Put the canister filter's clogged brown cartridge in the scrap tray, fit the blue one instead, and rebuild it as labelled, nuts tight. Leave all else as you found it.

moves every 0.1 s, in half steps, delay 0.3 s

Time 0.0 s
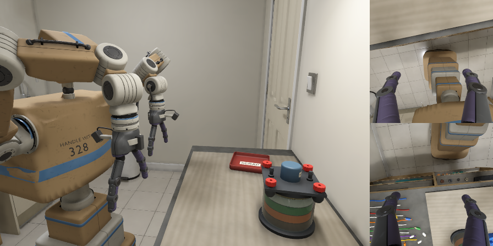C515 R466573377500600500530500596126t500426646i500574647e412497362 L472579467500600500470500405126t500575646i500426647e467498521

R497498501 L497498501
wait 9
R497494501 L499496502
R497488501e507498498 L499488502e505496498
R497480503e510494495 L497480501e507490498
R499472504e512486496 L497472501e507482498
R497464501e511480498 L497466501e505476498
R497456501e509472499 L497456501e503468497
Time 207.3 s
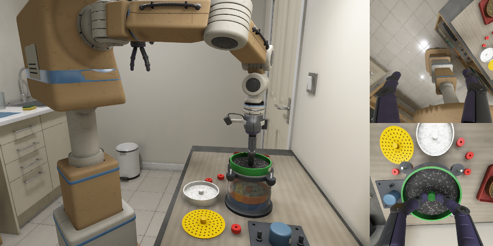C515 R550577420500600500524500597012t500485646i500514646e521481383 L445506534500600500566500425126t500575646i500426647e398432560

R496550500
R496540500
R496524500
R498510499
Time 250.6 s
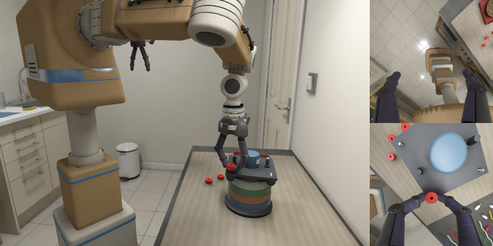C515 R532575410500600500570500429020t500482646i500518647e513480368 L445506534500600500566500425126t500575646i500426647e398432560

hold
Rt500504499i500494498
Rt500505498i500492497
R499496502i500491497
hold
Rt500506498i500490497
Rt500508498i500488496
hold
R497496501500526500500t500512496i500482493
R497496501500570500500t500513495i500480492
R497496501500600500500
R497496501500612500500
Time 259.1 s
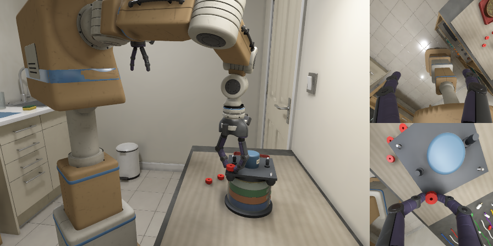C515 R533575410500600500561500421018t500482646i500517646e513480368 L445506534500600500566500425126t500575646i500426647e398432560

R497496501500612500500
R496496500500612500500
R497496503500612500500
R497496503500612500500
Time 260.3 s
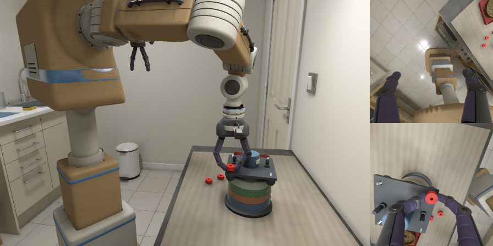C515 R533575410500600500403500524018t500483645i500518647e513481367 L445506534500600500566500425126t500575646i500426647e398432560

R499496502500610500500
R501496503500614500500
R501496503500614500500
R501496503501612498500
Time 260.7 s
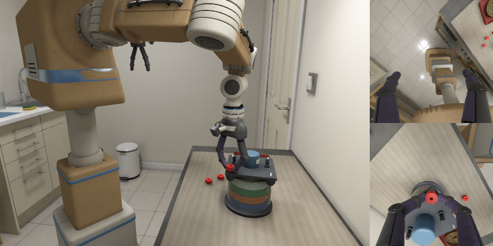C515 R532575410500600500452500587018t500483646i500517647e513482367 L445506534500600500566500425126t500575646i500426647e398432560

R501496503501610498500
R500496500500614500500e503498503
R500496500500612500500
R500496500500612500500
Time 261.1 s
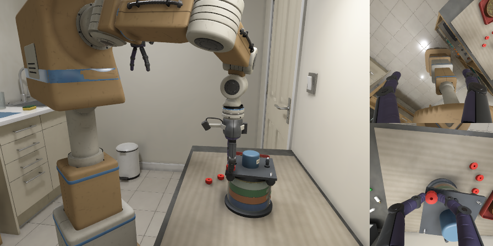C515 R532575410500600500533500594018t500482646i500517646e513482367 L445506534500600500566500425126t500575646i500426647e398432560

R498496499500612500500
R498496499500604500500
R498496499500566500500
hold
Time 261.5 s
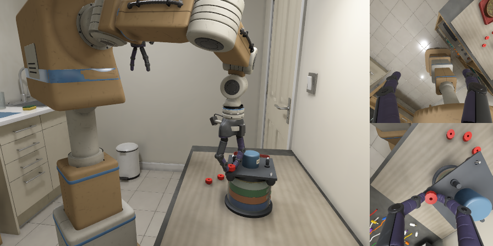C515 R533575410500600500592500539018t500482646i500516646e513482367 L445506534500600500566500425126t500575646i500426647e398432560

hold
hold
Rt500507498i500490497
R498496499498498499500t500499500i500499500
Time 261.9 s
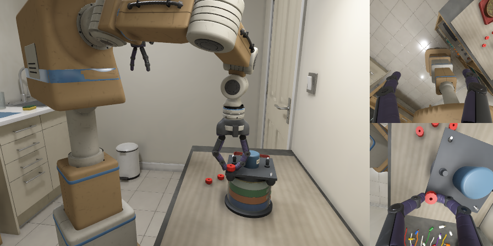C515 R533575410500600500600500501018t500482646i500516646e513482367 L445506534500600500566500425126t500575646i500426647e398432560

R498496499498488499500t500498500i500502500
R498498499500470500500t500496500i500504500
R496498500501436498500i500504500
R496496500501404498500
R496496500500388500500i500503500e503496503
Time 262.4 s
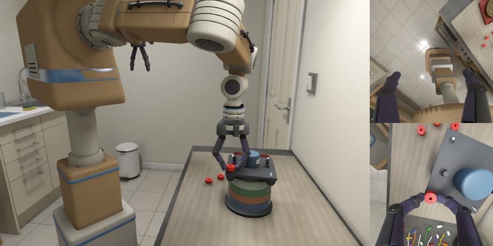C515 R533575410500600500599500512023t500478646i500518647e513482367 L445506534500600500566500425126t500575646i500426647e398432560

R496496499500384500500
R497494501500384500500
R496496500500386500500
R497496501501384498500
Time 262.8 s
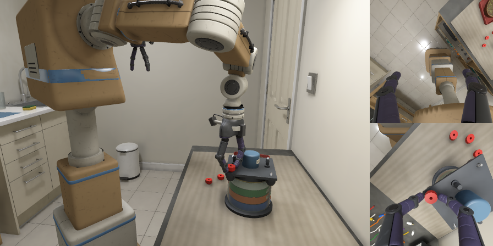C515 R533575410500600500562500578029t500477646i500522647e513482367 L445506534500600500566500425126t500575646i500426647e398432560

R498496499501384498500
R496496499500386500500
R496498500500384500500
R497498501500382500500e505494504
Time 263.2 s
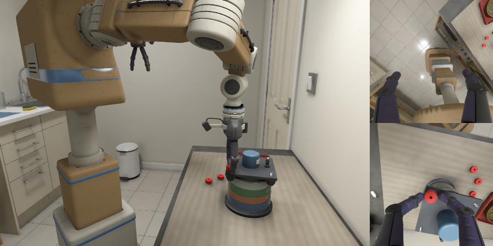C515 R533575410500600500483500598029t500477646i500523647e513482367 L445506534500600500566500425126t500575646i500426647e398432560

R497496501501382498500
R497494501501384498500
R496496499500386500500
R498498499500384500500
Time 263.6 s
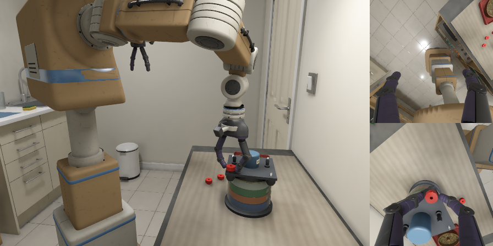C515 R533575410500600501413499550029t500477646i500523647e513481367 L445506534500600500566500425126t500575646i500426647e398432560

R497498501501386498500
R496496500501384498500
R496496499501386498500
R496496499501384498500
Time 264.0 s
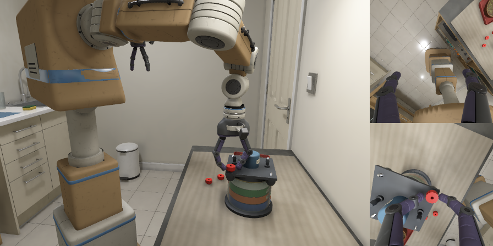C515 R533575410499600500405499467029t500477646i500523647e513481368 L445506534500600500566500425126t500575646i500426647e398432560

R497496501501382498500
R497496501500382500500e506494507
R498498499500384500500
R498496499501384498500
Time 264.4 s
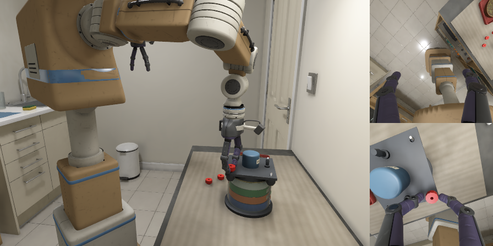C515 R533575410500600500463500407029t500477646i500523647e513481367 L445506534500600500566500425126t500575646i500426647e398432560

R496496500501388498500t500505500i500494500
R496496500501408498500
R496498500500430500500t500505500
R498498499500464500500t500501499i500498499
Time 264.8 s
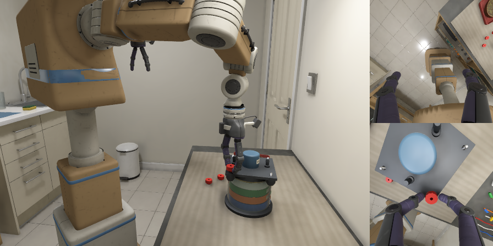C515 R533575410500600500545500411028t500478646i500522647e513480368 L445506534500600500566500425126t500575646i500426647e398432560

Rt500506498i500491497
R498496499500510500500t500510496i500484494
R496496500500528500500t500514495i500481492
R496496500500562500500
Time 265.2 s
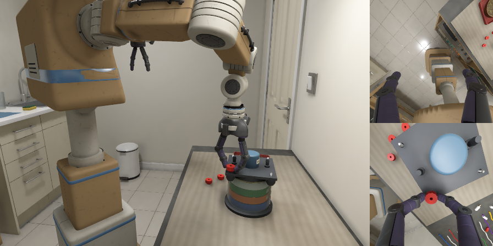C515 R533575410500600500571500430021t500481646i500518647e513481368 L445506534500600500566500425126t500575646i500426647e398432560

R496496500500594500500t500514495i500481492
R496496500500610500500t500513495
R496496500500612500500
R497496501500610500500
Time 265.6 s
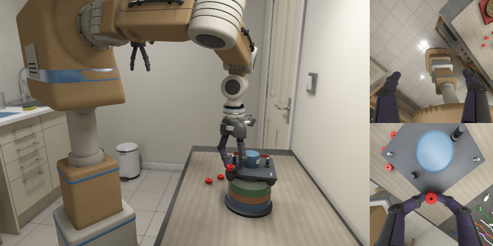C515 R533575410500600500535500406018t500482646i500517646e513481367 L445506534500600500566500425126t500575646i500426647e398432560

R497496501499612502500e506496507
R497496503499614502500
R497496503500614500500
R497496503500614500500
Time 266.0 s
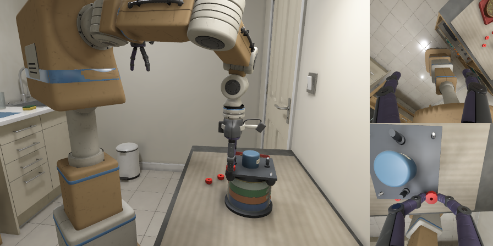C515 R533575410499600500454500411018t500482646i500517646e513481367 L445506534500600500566500425126t500575646i500426647e398432560

R497496503500612500500
R497496503500614500500
R499496504500612500500
R499496504500612500500
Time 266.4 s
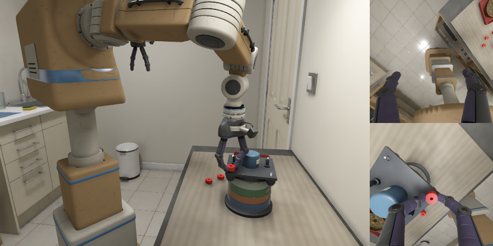C515 R533575410499600500403499475018t500483646i500517646e513481367 L445506534500600500566500425126t500575646i500426647e398432560

R499496504500612500500
R499496504500612500500
R499496504500612500500
R501496503500610500500
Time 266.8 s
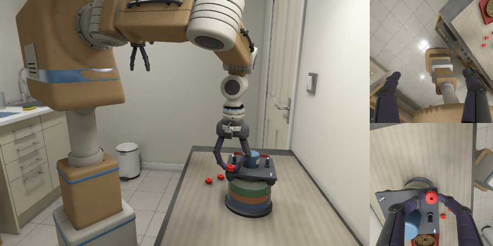C515 R533575410500600500417500555018t500483646i500517646e513482367 L445506534500600500566500425126t500575646i500426647e398432560

R501496503500612500500e506496507
R501496503500612500500
R501496503500612500500
R499496502500614500500
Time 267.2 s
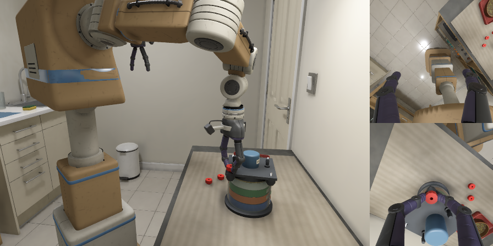C515 R532575410500600500484500599018t500482646i500517646e513482367 L445506534500600500566500425126t500575646i500426647e398432560

R500496500501612498500
R500496500501614498500
R500496500500604500500
R500496500500564500500
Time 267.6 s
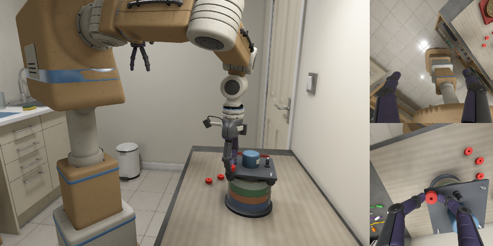C515 R532575410500600500563500578018t500482646i500517646e513482367 L445506534500600500566500425126t500575646i500426647e398432560

R500496500500526500500
hold
hold
Rt500510497i500486495
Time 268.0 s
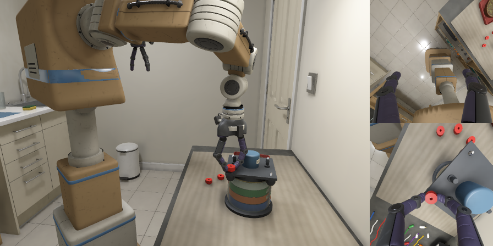C515 R533575410500600500593500538018t500482646i500517646e513482367 L445506534500600500566500425126t500575646i500426647e398432560

R498496499498496499500t500503499i500495499
R498496499498486499500t500499500i500501500
R498496499501470498500t500497500i500503500
R498496499501440498500t500496500i500504500
R496496499500410500500
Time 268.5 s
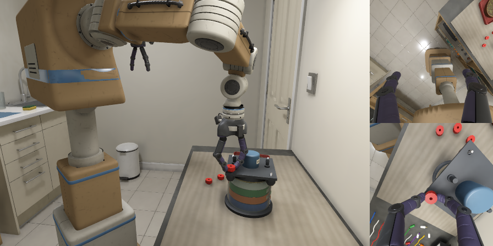C515 R533575410500600500591500541020t500480646i500517647e513482368 L445506534500600500566500425126t500575646i500426647e398432560

R496496500500396500500
R497496501500392500500i500502500
R497496501501392498500e503496503
R496496499501392498500
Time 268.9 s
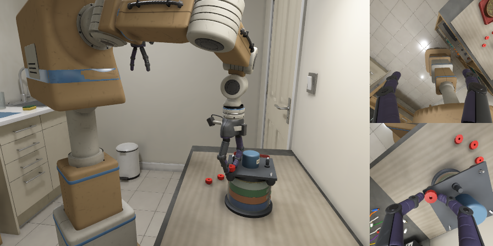C515 R533575410500600500553500585028t500477646i500521647e513482367 L445506534500600500566500425126t500575646i500426647e398432560

R496496499500392500500i500501500
R496498499500394500500
R497496501501394498500
R497496501501394498500
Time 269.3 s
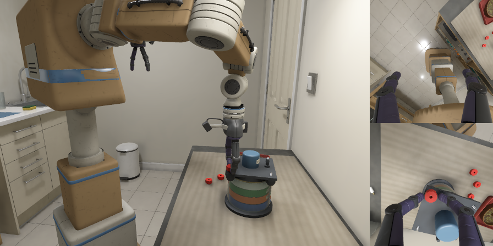C515 R533575410500600500475500597029t500476646i500522647e513481367 L445506534500600500566500425126t500575646i500426647e398432560

R496496500500394500500
R496496500500392500500
R498498499501394498500
R498498499501394498500e506494507
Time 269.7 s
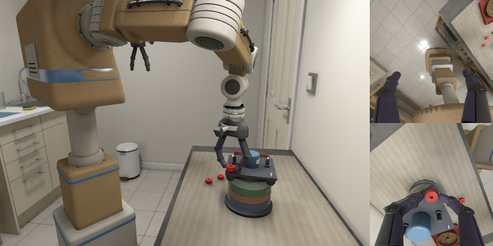C515 R533575410499600500414499550030t500476646i500523647e513482367 L445506534500600500566500425126t500575646i500426647e398432560

R496496499501394498500
R497494501501394498500
R496496500498392499500
R497498501500394500500
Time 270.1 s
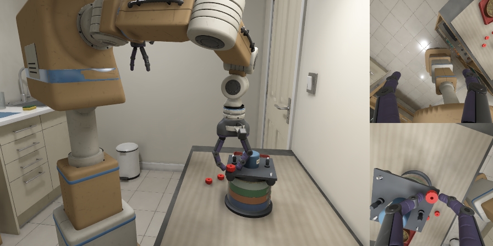C515 R533575410500600501403500475030t500476646i500523647e513481367 L445506534500600500566500425126t500575646i500426647e398432560

R498498499501394498500
R496496499501394498500
R496496500501394498500
R497496501500394500500t500506500i500495500
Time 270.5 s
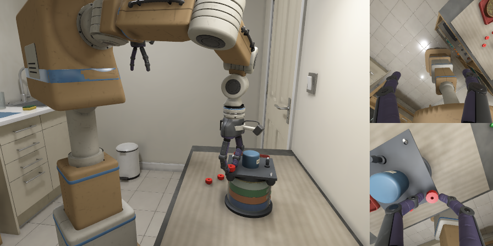C515 R533575410500600500451500413030t500476646i500523647e513481368 L445506534500600500566500425126t500575646i500426647e398432560

R497496501500412500500
R498496499500434500500t500506500i500495500
R496498499500462500500t500501500i500499500
R496498499500490500500t500508496i500488495
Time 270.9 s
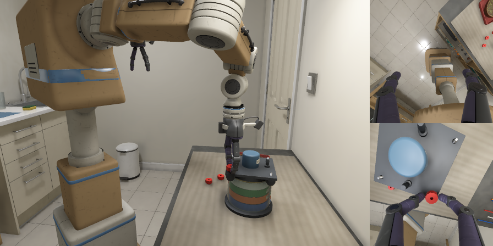C515 R533575410500600500522500402023t500481646i500520647e513481368 L445506534500600500566500425126t500575646i500426647e398432560

R496496499500510500500t500517493i500477490
R496496499500528500500t500522489i500469484
R496496500500558500500t500521490
R496496500500588500500t500522490
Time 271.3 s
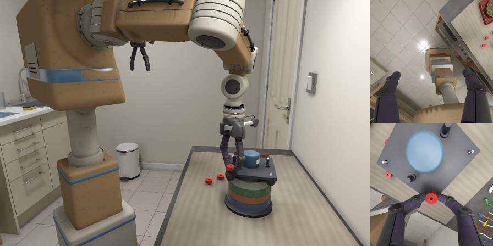C515 R533575410499600500535500406019t500482646i500517646e513481368 L445506534500600500566500425126t500575646i500426647e398432560

R496496500500602500500i500470485e505494504
R496496500500604500500
R497494501500604500500
R496496500500604500500
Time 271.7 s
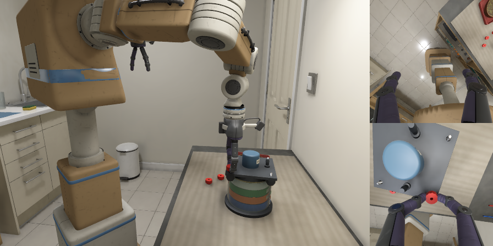C515 R533575410499600500479500402017t500483645i500517646e513481368 L445506534500600500566500425126t500575646i500426647e398432560

R495496502500602500500
R497496503500602500500
R497496503500604500500
R497496503500604500500
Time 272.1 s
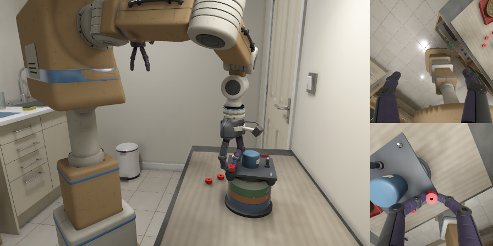C515 R533575410500600500417500444017t500483645i500517646e513481367 L445506534500600500566500425126t500575646i500426647e398432560

R497496503500606500500
R499496504500604500500
R499496504500604500500
R499496504500604500500
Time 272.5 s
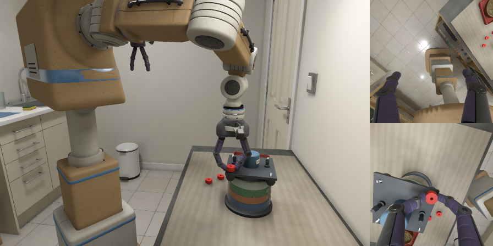C515 R533575410500600500402500518017t500483645i500517646e513481367 L445506534500600500566500425126t500575646i500426647e398432560

R499496504500604500500
R500496504500602500500
R501496503500586500500
R501496503501574498500e505492504
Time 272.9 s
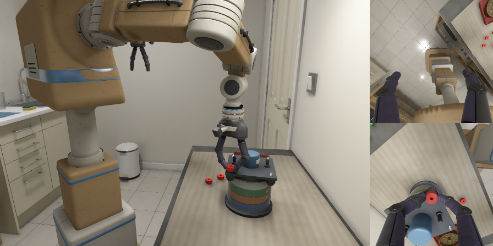C515 R532575410500600500443500582017t500483645i500517646e513482367 L445506534500600500566500425126t500575646i500426647e398432560

R501496503501568498500
R501496503502566501500
R499496502502566501500
R499496502501566498500
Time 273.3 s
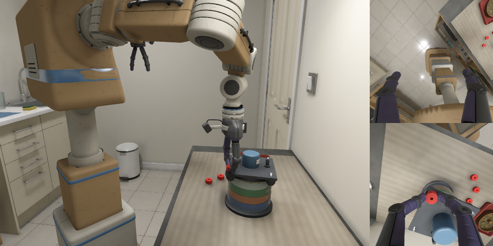C515 R532575410500600500498500600017t500483645i500517646e513481368 L445506534500600500566500425126t500575646i500426647e398432560

R499496502499566497500
R501496503500562500500
R500496500500540500500
R500496500
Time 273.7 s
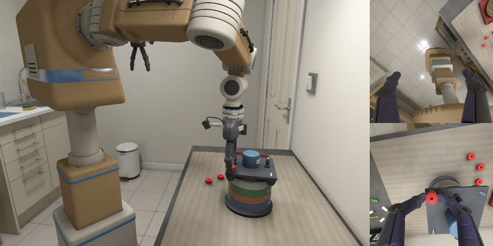C515 R532575410500600500544500590018t500483645i500517646e513481367 L445506534500600500566500425126t500575646i500426647e398432560

hold
hold
Rt500511496i500484494
Rt500501500i500499500
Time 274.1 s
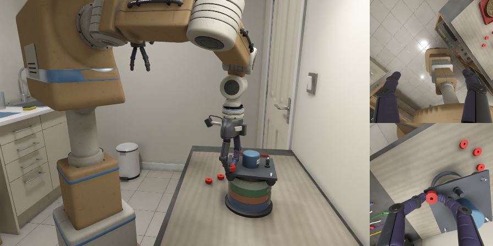C515 R532575410500600500559500581018t500482646i500517646e513481367 L445506534500600500566500425126t500575646i500426647e398432560

Rt500498500i500502500
R500492500t500496500i500504500
R500474500
R499454504500496500500
R500446517500488500500t500499500
R505448534500482500500t500499500i500501500
R513466556500480500500t500499500i500501500
